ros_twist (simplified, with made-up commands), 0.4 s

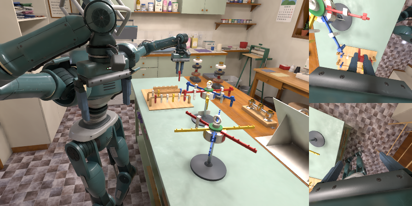R 331 -344 1291, -1 0 -100, -35 -94 0, 110. L 290 479 1161, 0 0 -100, -83 -55 0, 16. Base. Camera 602 -693 1511, -34 83 -44, 92 39 3

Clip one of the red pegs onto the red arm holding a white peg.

right_twist: {linear: {x: 0.000, y: 0.000, z: 0.000}, angular: {x: 0.00, y: 0.00, z: 0.00}}
right_gripper: {position: 0.110}
left_twist: {linear: {x: 0.101, y: -0.170, z: 0.001}, angular: {x: -0.01, y: 0.00, z: -1.53}}
left_gripper: {position: 0.000}
cmd_vel: {linear: {x: 0.000, y: 0.000}, angular: {z: 0.000}}
